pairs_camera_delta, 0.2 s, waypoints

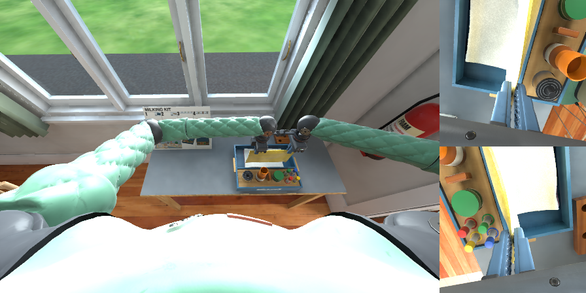R 380 22 801, 0 54 84, -1 -84 54, 6. L 200 25 801, 1 54 84, 0 84 -54, 6. Base. Head 0 57. Camera 901, 0 -53 -85

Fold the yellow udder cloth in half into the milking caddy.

R: position x=-1 y=+23 z=+22 rotation rx=+0.3 ry=+0.1 rz=-0.4 grip=+1 | L: position x=-1 y=+23 z=+23 rotation rx=-0.1 ry=-0.2 rz=-0.4 grip=+1 | base forward=+0 left=+0 turn_left=+0.0 | head pan=+0.1 tilt=+0.0
